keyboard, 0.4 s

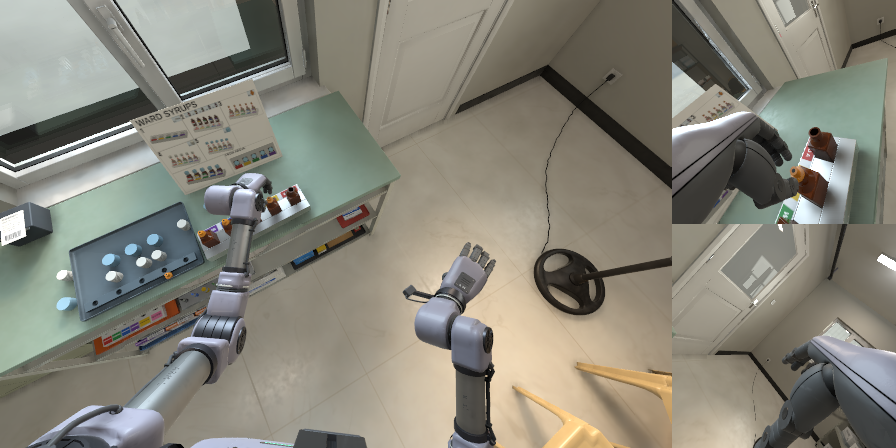R 325 671 143, 42 85 33, 49 -52 70, 96, tips 15 -12 123, 26 105 124, 5 106 125, -16 106 122, -40 102 103. L -234 762 395, 7 100 4, -17 6 -98, 24, tips 15 -28 124, 22 -66 125, 5 -67 125, -11 -41 64, -27 -38 58. Base. Camera 916, 0 93 36, 100 0 0

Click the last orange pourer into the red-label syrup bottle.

L> a66 s75 k1 q19 j1 x1 middle 0 1 0 ring 0 1 1
